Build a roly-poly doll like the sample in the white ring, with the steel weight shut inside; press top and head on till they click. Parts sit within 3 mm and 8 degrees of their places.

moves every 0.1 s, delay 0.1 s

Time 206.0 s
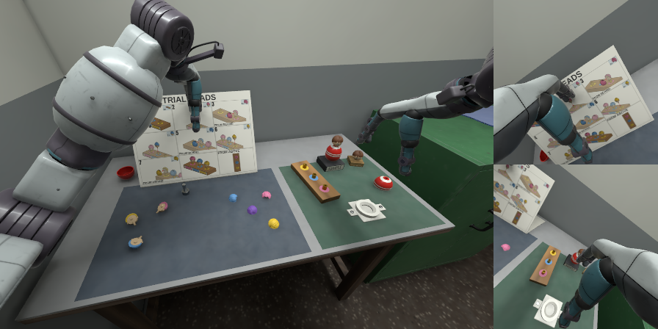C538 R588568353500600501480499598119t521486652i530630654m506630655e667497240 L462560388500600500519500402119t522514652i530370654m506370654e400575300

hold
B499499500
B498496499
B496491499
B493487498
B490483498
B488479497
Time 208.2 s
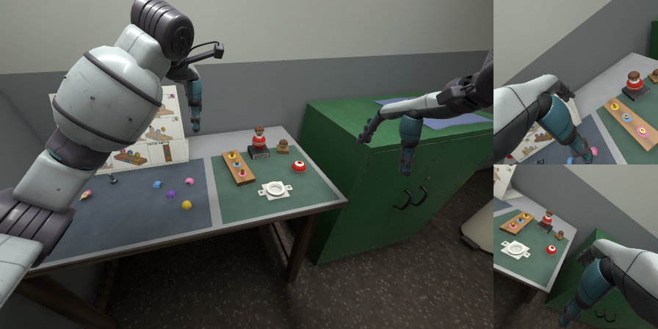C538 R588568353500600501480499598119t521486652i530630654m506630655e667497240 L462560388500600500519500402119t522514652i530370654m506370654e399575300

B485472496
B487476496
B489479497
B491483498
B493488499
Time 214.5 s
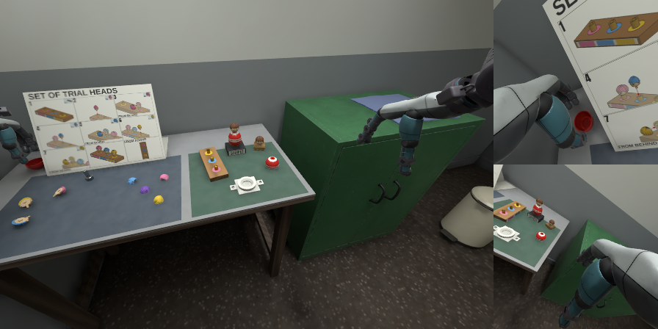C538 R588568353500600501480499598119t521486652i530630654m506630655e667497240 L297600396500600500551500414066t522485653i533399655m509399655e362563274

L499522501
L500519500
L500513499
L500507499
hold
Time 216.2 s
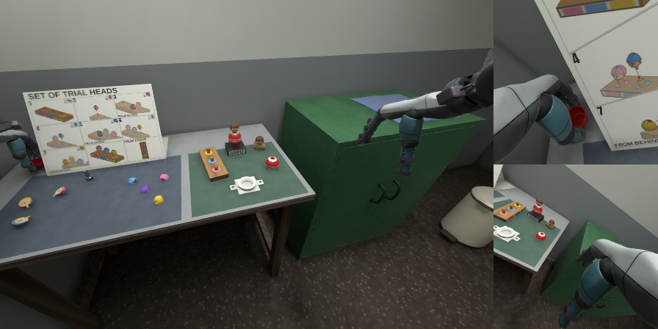C538 R588568353500600501480499598119t521486652i530630654m506630655e667497240 L297610396500600500551500414050t521478654i534408655m509408655e364567274

Lt501490498i500504499m500504498
Lm500504499
L500494500t501491499i499506499m500506499
L500484500
L501469500
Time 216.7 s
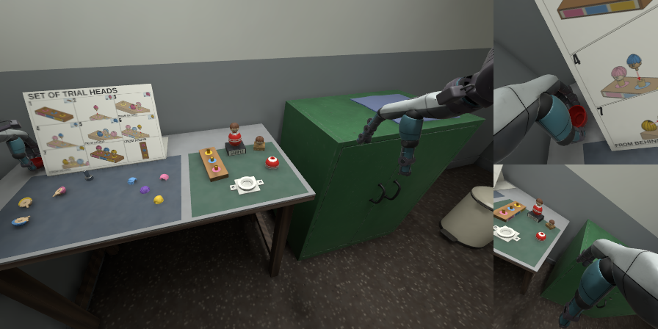C538 R588568353500600501480499598119t521486652i530630654m506630655e667497240 L297608396500600500551500414048t522477653i534408654m509409654e364567274

L503456499e494482498
L506447497
L510444495
L516445492500501500500
L522448490500502500500
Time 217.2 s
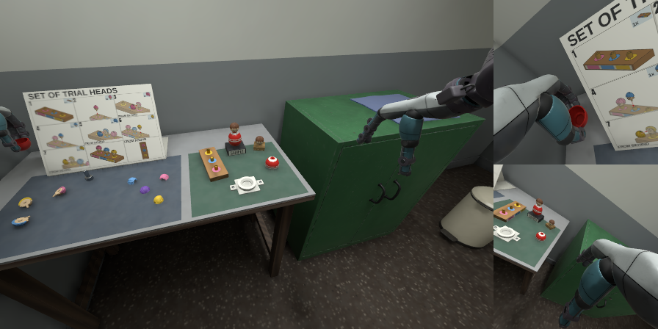C538 R588568353500600501480499598119t521486652i530630654m506630655e667497240 L301581394499600500550501414047t522477653i533409654m509410654e360559272

L528452487500503499500
L533457484500503499500
L539463481499504499500e490503483
L543469479499504499500e489503483
L547474478499504499500
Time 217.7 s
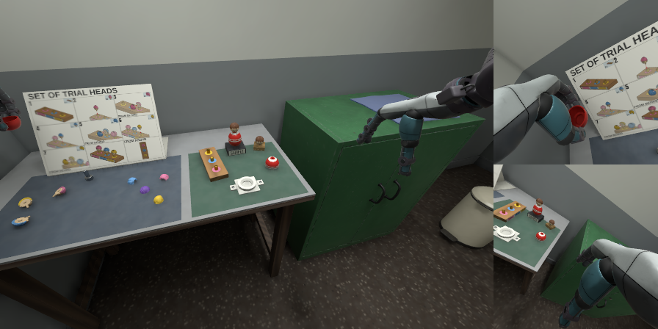C538 R588568353500600500480499598119t521486652i530630654m506630655e667497240 L317561386499600501546501411047t522477653i533409654m509410654e355559266

L550480478499504499500
L553484480499505499500
L554488483499505499500
L556491486499505498500
L557495488499505498500e502507500
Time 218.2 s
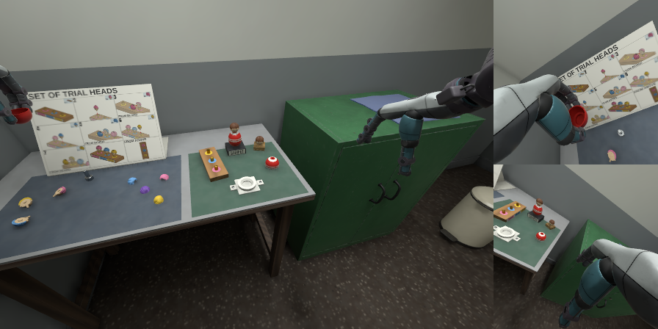C538 R588568353500600501480499598119t521486652i530630654m506630655e667497240 L346551375499600501538501408047t522477653i533409654m509410654e352565259

L558497490499505499500e503506503
L558499492499505499500
L559501494499505499500
L559501495499505499500
L559503496499506499500
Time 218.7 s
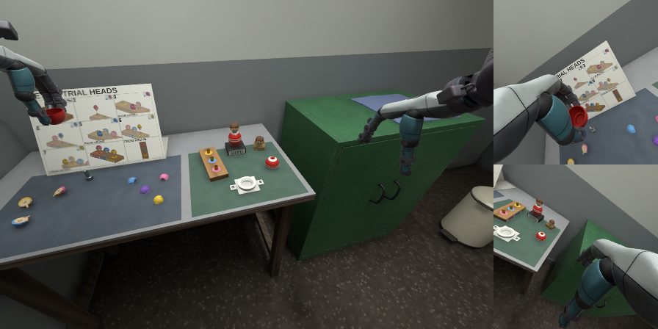C538 R588567353500600501480499598119t521486652i530630654m506630655e667496240 L376550371499600501530501405047t522477653i533409654m509410654e355568262

L559504497500506499500
L559505499500505499500e513505516
L558506499499505499500e507494512
L558507500499506499500e508493513
L558507500500506499500e509493514
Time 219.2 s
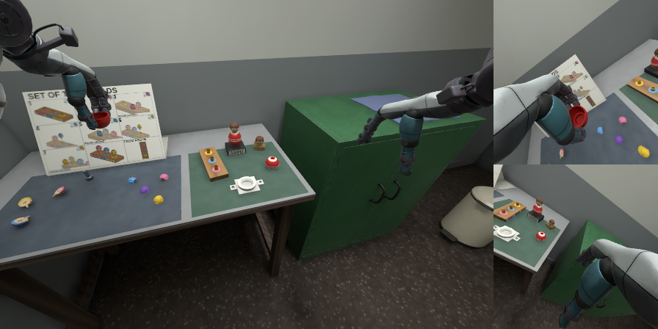C538 R588568353500600500480500598119t521486652i530630654m506630655e667497240 L407553370499600500521500402047t522477653i533409654m509410654e360569269

L558508501500505499500e511493516
L557508501500505499500e516496520
L557509502500505499500e521503523
L558509502500505499500e525506525
L558509502500505500500e522497523
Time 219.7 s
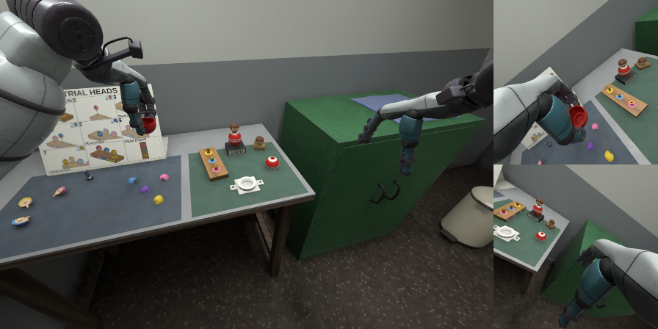C538 R588568353500600500480500598119t521486652i530630654m506630655e667496240 L437557370500600500512500401047t522477653i533409654m509410654e370568280

L558509502500505499500e519490521
L557509502500505499500e522493522
L557509502500505499500e528500524
L557511502500505500500
L557513502500505500500
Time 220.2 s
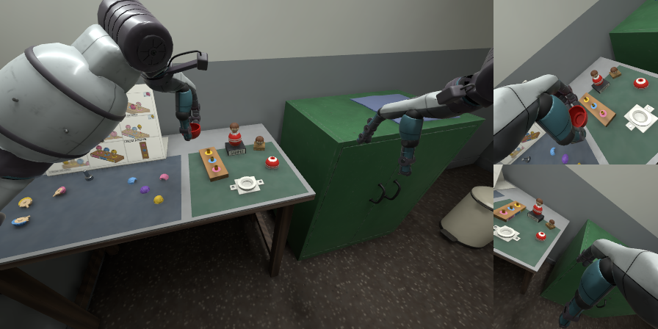C538 R588567353500600500480500598119t521486652i530630654m506630655e667496240 L467562371500600500503500400047t522477653i533409654m509410654e383566292

L555519502500504499500
L552525502500504499500
L546533502500504500500e526515510
L540540501501504500500e521518505
L532546500501503499500e515524499
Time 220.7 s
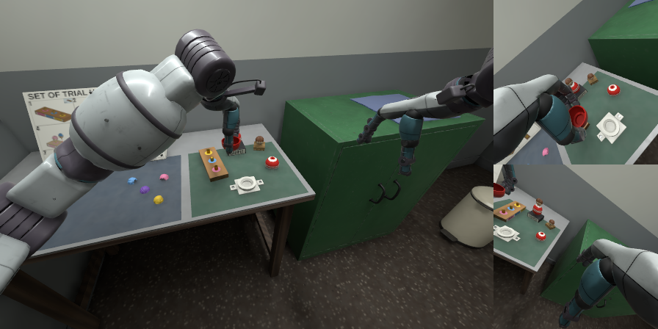C538 R588568353500600501480499598119t521486652i530630654m506630655e667497240 L493577372499600500496500400047t522477653i533409654m509410654e398574300

L524550500500503499500e510528495
L516549501500503500500e505526492
L509544501e502523491
L504534500e499518491
L501525500e498513493
